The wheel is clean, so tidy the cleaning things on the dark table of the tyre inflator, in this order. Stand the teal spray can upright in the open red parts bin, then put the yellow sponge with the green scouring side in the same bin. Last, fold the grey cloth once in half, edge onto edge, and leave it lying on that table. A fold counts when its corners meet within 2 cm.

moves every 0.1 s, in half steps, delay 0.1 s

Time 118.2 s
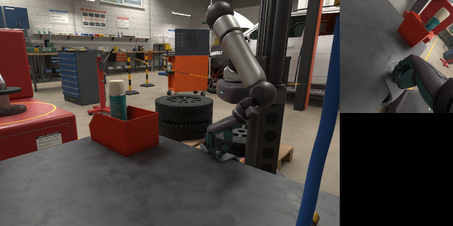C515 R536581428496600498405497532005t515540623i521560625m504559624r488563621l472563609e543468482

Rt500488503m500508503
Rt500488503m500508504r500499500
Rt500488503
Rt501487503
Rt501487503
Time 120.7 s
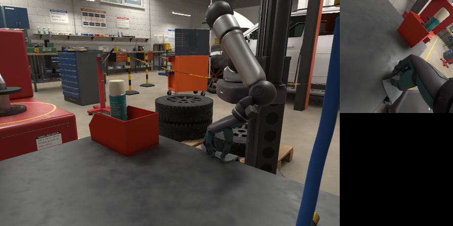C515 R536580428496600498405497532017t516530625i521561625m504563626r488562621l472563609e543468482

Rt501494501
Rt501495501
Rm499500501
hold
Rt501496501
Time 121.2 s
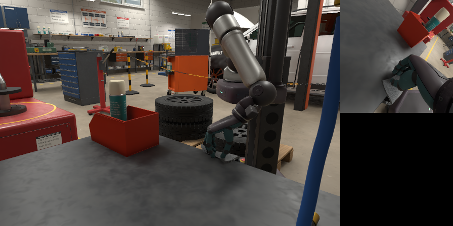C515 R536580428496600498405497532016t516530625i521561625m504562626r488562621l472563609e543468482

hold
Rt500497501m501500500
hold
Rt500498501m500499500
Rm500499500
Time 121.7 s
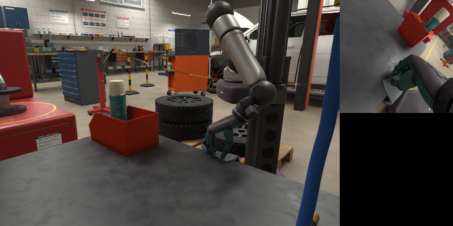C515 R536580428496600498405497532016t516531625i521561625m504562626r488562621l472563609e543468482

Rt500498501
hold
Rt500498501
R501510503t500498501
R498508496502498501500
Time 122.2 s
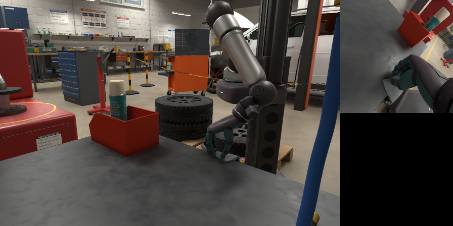C515 R536580428496600497405497532014t515532625i521561625m504561626r488562621l472563609e543468482

R490508486502496501500t500498501
R480506469502490501500t500499500
R469506454502486501500
R461506444502482501500t502499500m500500499
R457504436501480503500t503500500
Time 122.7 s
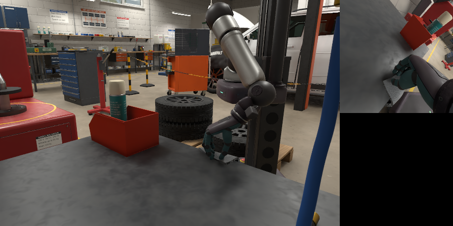C515 R533580423497600498404497527014t512531625i521561625m504561625r488562621l472563609e543470481

R455504432501480503500
R454504429501480503500t505501500
R454502429501480503500m500500501
R454502429499478502500t504500500
R456502430499476502500t503500500
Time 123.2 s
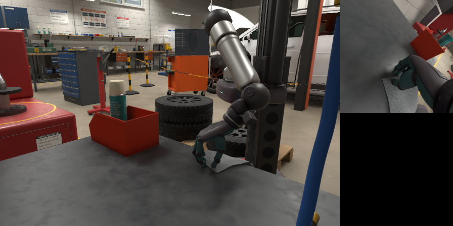C515 R524580409496600498401496513014t515532625i521561625m504561625r488562621l472563609e541477478

R455502428499474502500
R457502429500474500500
R457504429500474500500
R457504429500474500500t501500500
R458504427499474502500
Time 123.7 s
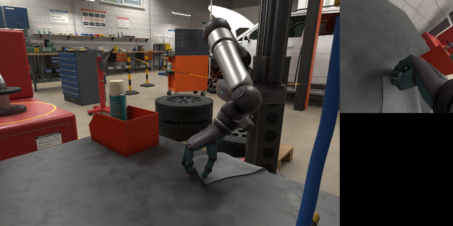C515 R515581395497600498400497496013t516532624i521561625m504561626r488562621l472563609e540485476

R460504428499474502500
R463504433499474502500
R469504447499480502500t500500501
R477504462499484502500
R488504479
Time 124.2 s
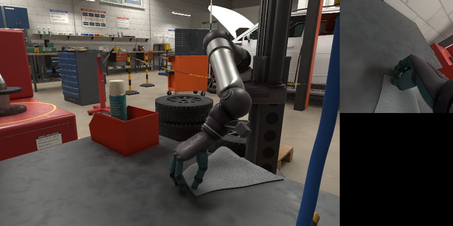C515 R508580382497600497402496480013t516533625i521561625m504561626r488562621l472563609e541495473

hold
hold
hold
Rt500500499
R502506501
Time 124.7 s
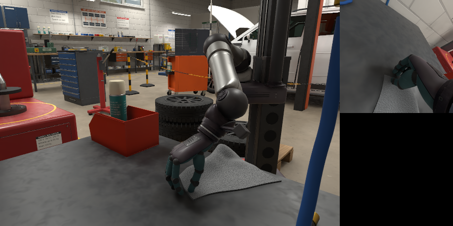C515 R506580380497600496403496477013t515533625i521561625m504561626r488562621l472563609e541496473

hold
Rt500499500
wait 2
Rt501499501
R503498502t501487501i500510500m500511500r500510500l500511500
R505490503503498499500t501485501
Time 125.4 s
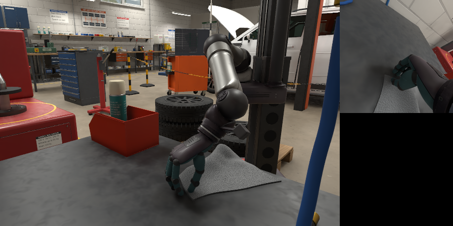C515 R506581379497600496403496477016t515532624i521563625m504563626r488564621l472565609e541496472

R512474504504496498500t501484500
R522452508506492499500t500489500i500503500
R532442510506488499500t499499500
R538450512506480499500t499504500
R541468514504470498500t500506500
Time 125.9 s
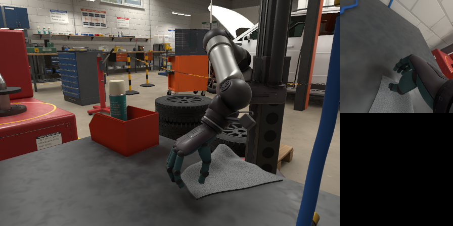C515 R510573381498600499404498471038t515518625i521571625m504572626r488572621l472574609e540489474

R541482514503462499500t500504500
R545490516503456499500
R552496519502454501500
R557498523502452501500
R562500523500452500500
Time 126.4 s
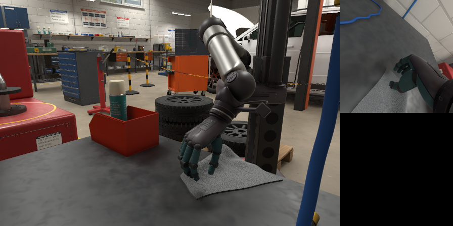C515 R520571384497600501417498445034t515522625i521571625m504572626r488572621l472574609e536480480

R562500523501452498500
R562500523501452498500
R562500523503452499500
R562500523502452501500
R562500523502452501500
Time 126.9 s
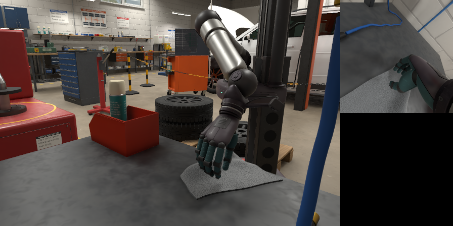C515 R532572388497600501439499420034t515522625i521571625m504572626r488572621l472574609e533474486

R562500523502452501500
R560500522501452498500
R560500522501452498500
R556500521501456498500
R550500520502460501500
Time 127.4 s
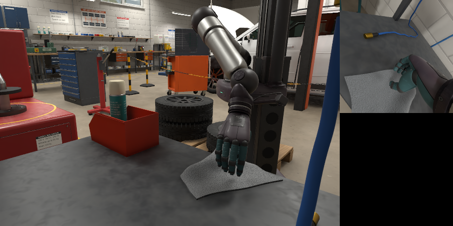C515 R543572392497600501469500405034t515522625i521571625m504572626r488572621l472574609e530471490

R540498516500468500500
R531498512500476500500
R519498508500486500500
hold
hold
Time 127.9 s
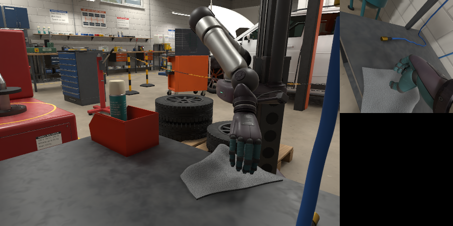C515 R549572394496600501484500401034t515522625i521571625m504572626r488572621l472574609e529471491

R503500502
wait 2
R502498501
R505500503
R510502507
R521510515
R534516521
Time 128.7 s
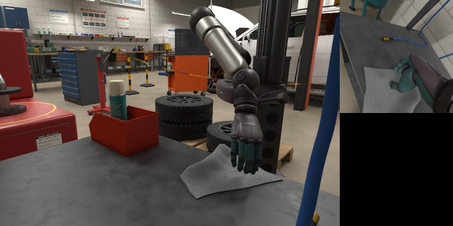C515 R551573395497600501484501401034t515522625i521571625m504572626r488572621l472574609e529471491

R539526525
R533536523
R525538517
R515536510
R508526506
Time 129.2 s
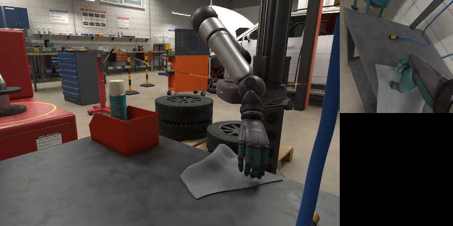C515 R556579398496600501484500401034t515522625i521571625m504572626r488572621l472574609e531472489

hold
hold
R501504503
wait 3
R501506503
R501506503500502500500
R499506504500504500500t501500500i500501500
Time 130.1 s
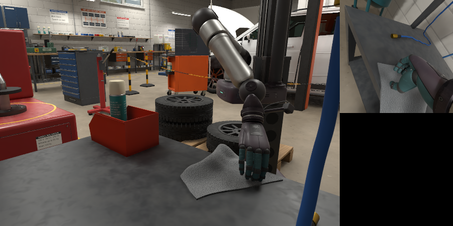C515 R557581398497600501484500401034t515522624i521571625m504572626r488572621l472574609e531472488

R498506506500510500500
R496506509500520500500
R495506514500530500500m500499499
R494504515500538500500
R494506520500544500500t501498500
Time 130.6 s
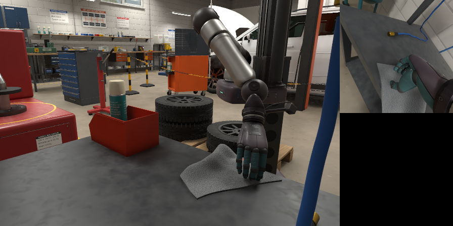C515 R556581400497600501470500404032t515524624i521572625m504571625r488572621l472574609e533472487

R492506522502548501500
R492506522502550501500t501497500
R492506522502550501500t500497501m500500501
R490506522502550501500t500497501
R490506522502550501500t500497501i500500501
